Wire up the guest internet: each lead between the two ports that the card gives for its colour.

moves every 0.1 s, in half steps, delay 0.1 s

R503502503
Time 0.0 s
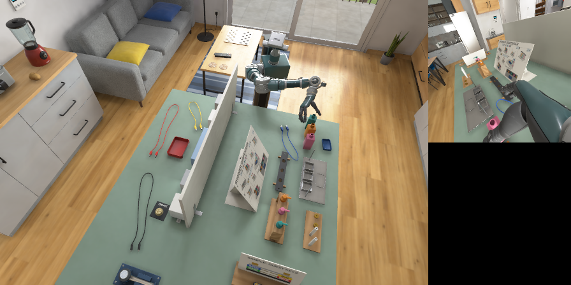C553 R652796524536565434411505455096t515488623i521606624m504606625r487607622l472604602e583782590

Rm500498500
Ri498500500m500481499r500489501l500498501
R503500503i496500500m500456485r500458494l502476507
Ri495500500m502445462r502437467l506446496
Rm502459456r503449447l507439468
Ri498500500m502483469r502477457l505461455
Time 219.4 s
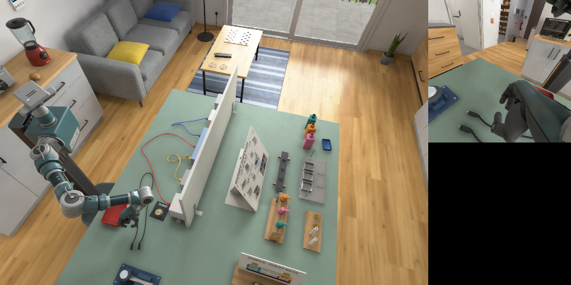C553 R387835363500587451400500500009t517529607i518565608m506543574r490540566l478539560e340767368

hold
hold
hold
hold
R499500501
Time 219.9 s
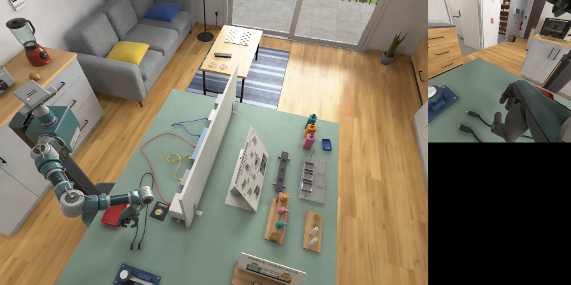C553 R387835363500587451400500500009t517529607i518565608m506543574r490540566l478539560e340767368

R499508493499500499500e503494503
R498518483499498496500e500492500
R498536466499496493500e497504497
R499552452499496490500
R499562443499496490500
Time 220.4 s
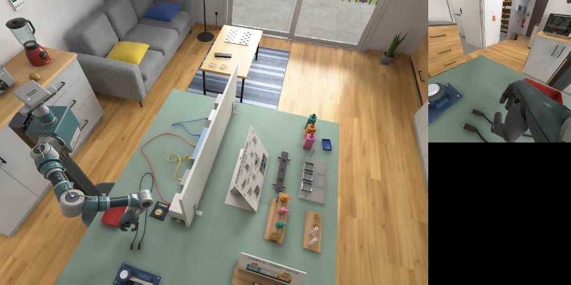C553 R387842357504587451400504498009t517529607i518565608m506543574r490540566l478539560e339768368

R501560442498494489500
R500554453499494490500
R500546465499496493500
R499538479
R499530490
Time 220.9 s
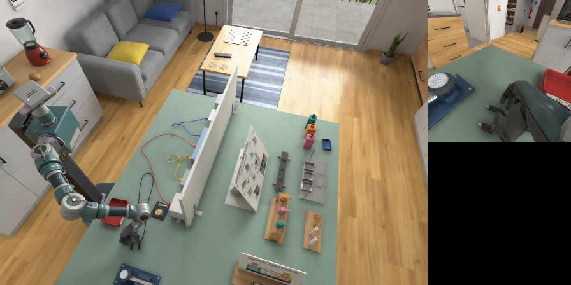C553 R388856345511586450401510495009t517529607i518565608m506543574r490540566l478539560e338773367

R499518496
R497510497
R496506498
R497506500
hold
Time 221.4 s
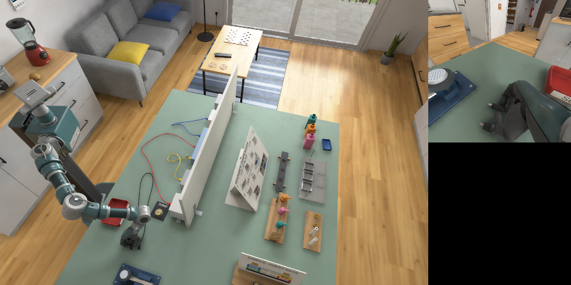C553 R388858344512586450401511495010t518529607i518565608m506543574r490540566l478539560e339775368

hold
R497502500501502501500t499505500i500495500
R496498501503502503500
Ri500495500
Rt499503500i500495500
R490498501i501495500
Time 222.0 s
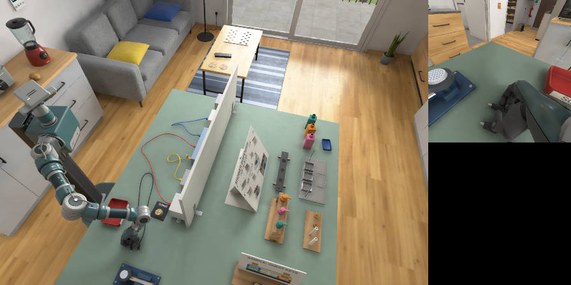C553 R388858344512587451401511495003t518533607i518560608m506543574r490540566l478539560e338775367

R483496502500502506500i501495500
R477496502501510510500t500498499i500499499
R476498503499516514500t500501498i500498498m500500499r500500499l500500499
R479502503499516514500t501503498i501497498m500500497r500500497l501500497
R483504502500512511500
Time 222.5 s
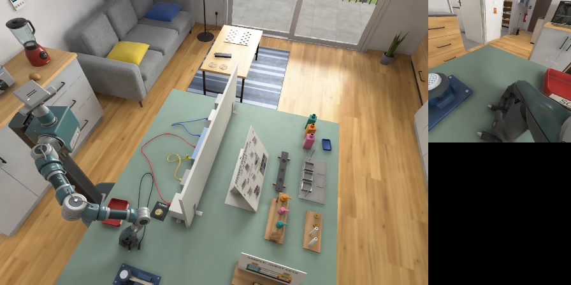C553 R384858344504587451400505501001t518533606i519556608m506543574r490540566l478539560e339775368

R489508502i500497499m500500497r500500497
R493510501500502503500m500500497r500500497l500500497
R496510501m500500497
Rt499503499m500500497r500500497
Rm500500497l500501498
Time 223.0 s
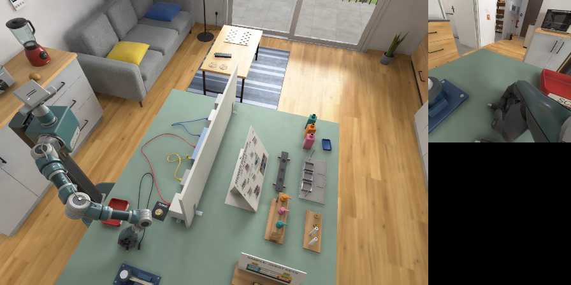C553 R382859344496587451400499507000t519534606i519556607m506543569r490540561l479539555e341778370

Rm500500497r500501498
Rt499505498i501495498m500501498
Rt500512495i502489495r500502499
Rt501518490i504483490l500501499
R496504501t501520488i504482488m500501499r500501498
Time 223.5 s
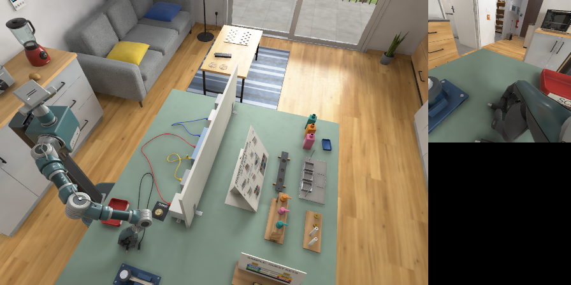C553 R382859344496587451400499507001t519534606i519556607m506544565r490542559l478541553e341778370

R496498501t501521488i504481488m500501498l500501498
R497486503i504481487r499501498
R497470503
R498448507t501519488i504482487m500500499
R498432510t501514491i503485490m500500498r500501499l500501499
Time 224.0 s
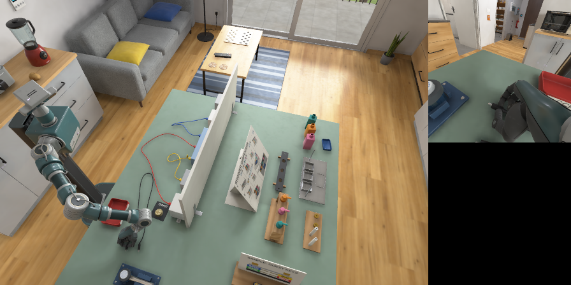C553 R382854345496587451400499507000t519535606i519556608m506545563r490543556l478542551e339774368

R498426513t500510494i502490493r500501498
R497432511t500511493i502488492
R498448510t501513492i503486491
R498466507t501516491i503485489m500500501r500500501
R497484506t500512494i500488492r500500501
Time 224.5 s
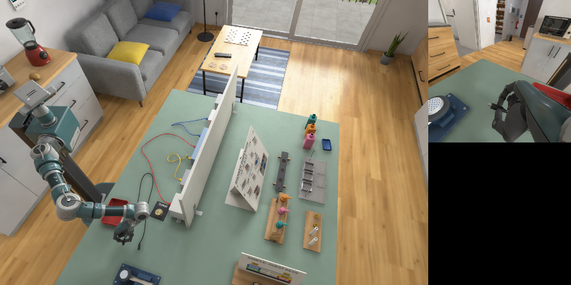C553 R382840347496587451400500506001t518535606i520556608m506545562r490544555l478543550e336768365

R497494503t501509495i502490494
hold
hold
hold
hold
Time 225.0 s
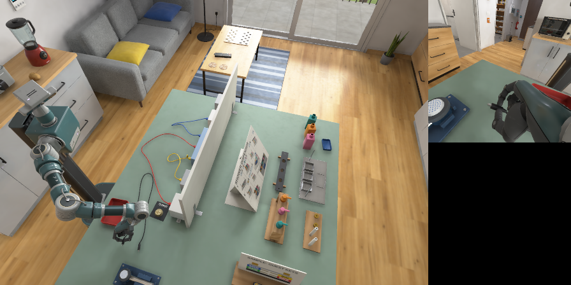C553 R382839347496587451400499507001t518534606i521556609m506545562r490544556l478543550e335767364

B500502502
B501508513
B503517529
B504527547
B504536561
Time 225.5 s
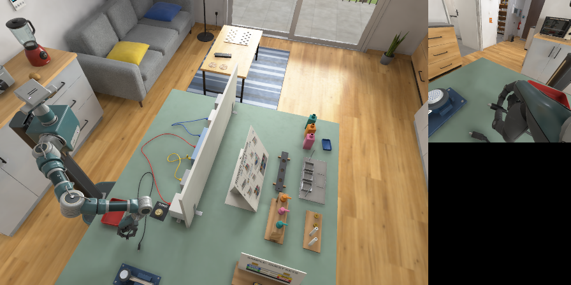C553 R391839360500587451400499500001t518534606i521556609m506545562r490544556l478543550e344767375

B504541570
B504543573
B504541570
B504536563
B504529552
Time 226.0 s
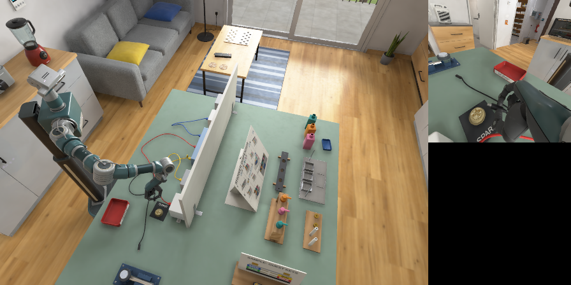C553 R417839415511587452403499475001t518534606i521556609m506545562r490544556l478543550e367767416

B503520536
Rt502510495i499490493 B501511518
B502504510
B508505518
B516511536
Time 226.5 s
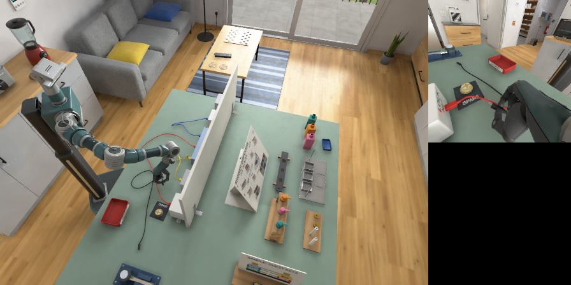C553 R423839432516587454405500467001t519534606i519556608m506545562r490544556l478543550e373768431

B523519554
B527524566
B530527572
B530527573
B529525569
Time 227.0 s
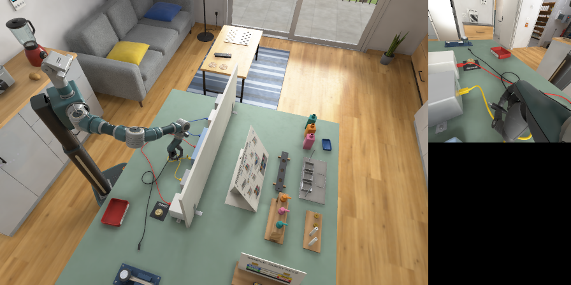C553 R442839479524587457414499449001t519534606i519556608m506545562r490544556l478543550e391768463

B525522560
B519517547
B512511531
B505504514
hold
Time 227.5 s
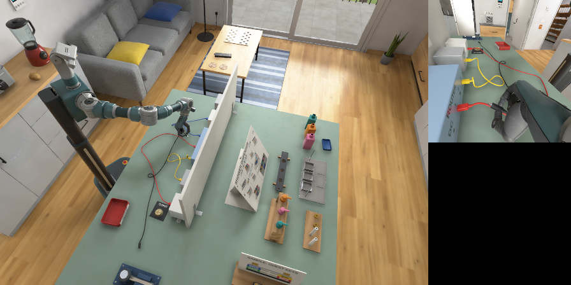C553 R449839522531587462424499435001t519534606i519556608m506545562r490544556l478543550e403767500

hold
hold
hold
hold
hold
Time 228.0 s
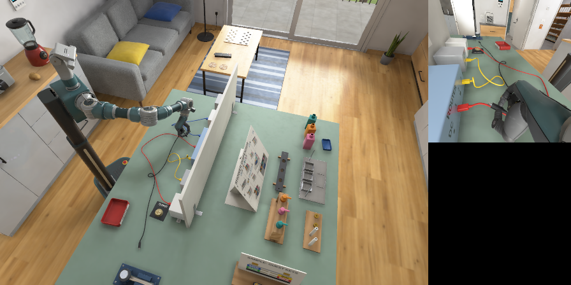C553 R449839521531587462424499435001t519534606i519556608m506545562r490544556l478543550e404767501

hold
hold
hold
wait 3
R500492500501496501500
R504486499503490503500
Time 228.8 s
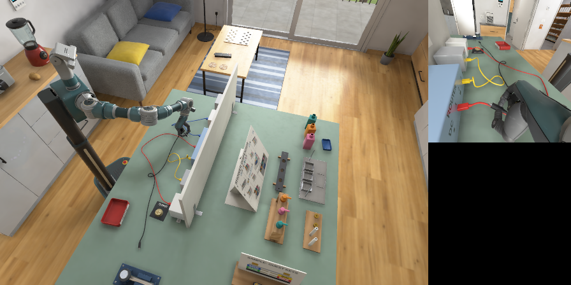C553 R449839521531587462424499435001t519534606i519556608m506545562r490544556l478543550e404767501

R513482496504482504500
R523484492507476507500
R530492491508470509500
R533506491510466510500t501509496
R529524493508464512500
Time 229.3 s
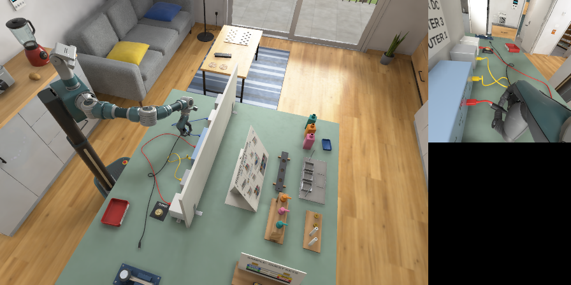C553 R455836520532591474438499421001t519534606i519556608m506545562r490544556l478543550e403765498

R524538494507464513500
R517544495507466513500
R513542496505470512500
R507530496504478507500t501510496i502489493
R501518499503486503500t501509496i502490493
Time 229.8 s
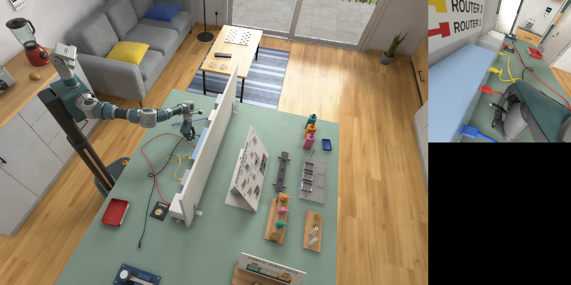C553 R461846519527595487461498408001t519534606i519556608m506545562r490544556l478543550e403768497

R497508500501494501500
Rt501510495
hold
hold
R501500499500504503500
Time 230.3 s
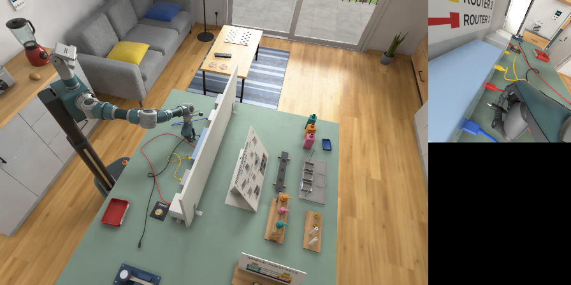C553 R461849519526596490467499406001t519534607i520555608m506545562r490544556l478543550e403769497

R507504496500508506500
R513510493500510508500
R514510492500510508500
R512506495500508506500
R507502496
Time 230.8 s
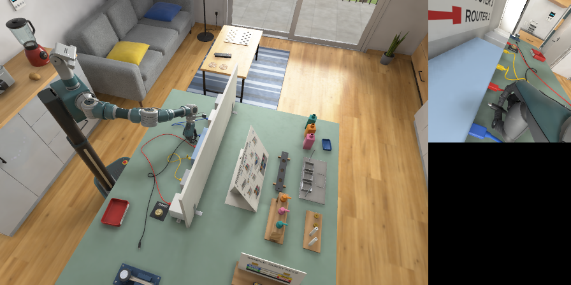C553 R464851518520597488461496408001t519534607i520555608m506545562r490544556l478543550e404772503

hold
R499498499
hold
hold
hold
R497496500502494496500
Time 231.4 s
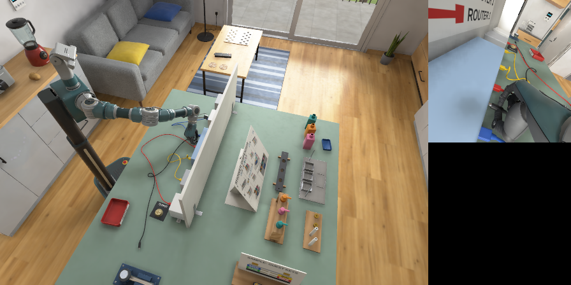C553 R465851517519597487460496408001t519534607i520555608m506545562r490544556l478543550e404772504

R499494499502490493500
R497492497500486492500
R499492499502486493500
R499494499502490496500
hold
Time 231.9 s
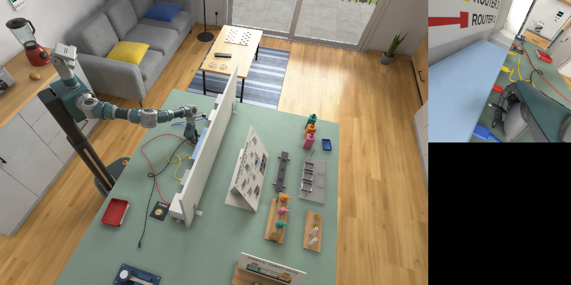C553 R466850517525596491469499405001t519534607i520555608m506545562r490544556l478543550e403770499

hold
R499498501
R501496501
R504496499
R506496497
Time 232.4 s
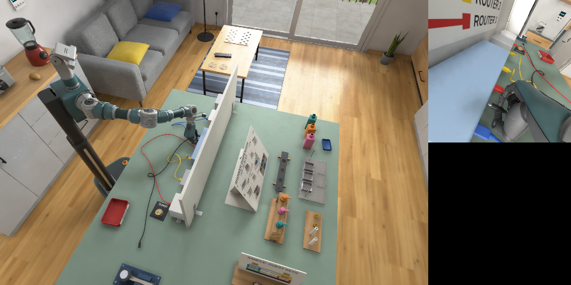C553 R467850517526596491469499405001t519534607i520555608m506545562r490544556l478543550e403770499

R506498497
R507498496t503511495i501489493
R509498497t503513494i501487492
R507498496t504515492i502486490
Rt503518490i503484488
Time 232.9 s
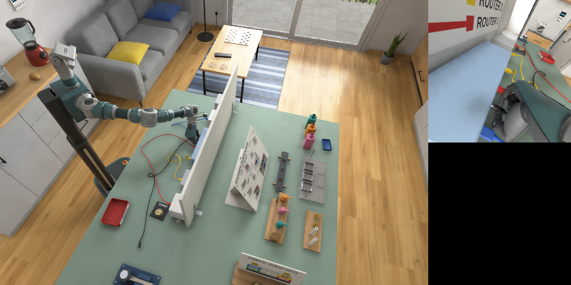C553 R468849517526596491470499405001t519534607i520556608m506545562r490544556l478543550e403770500

R500498497t503519488i503482486
R499498499t503522486i504481485
Ri505481486
hold
hold
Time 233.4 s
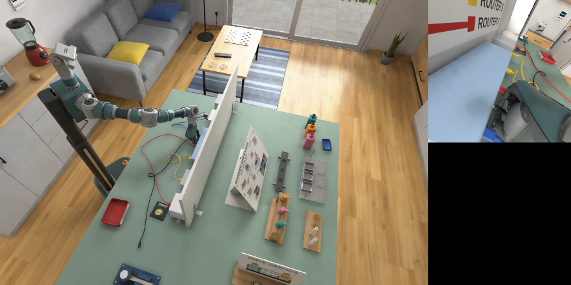C553 R469850517526596491470500405001t519534607i519556608m506545562r490544556l478543550e404770500

R490498501
R481498504
R474498505t502520487i504483487
R476498506t502516491i503486491m500500499r500500499
R483498505t501511494i502490494
Ri502491494
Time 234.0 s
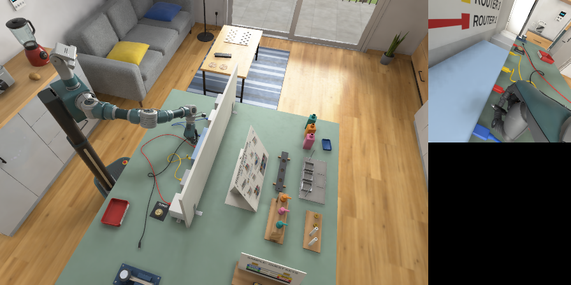C553 R465850518526596491470499405001t519534607i519556608m506545562r490543555l478543550e403769498

Rt501510494
Rm500500501
hold
R499498499501498499500
R500498497502492496500
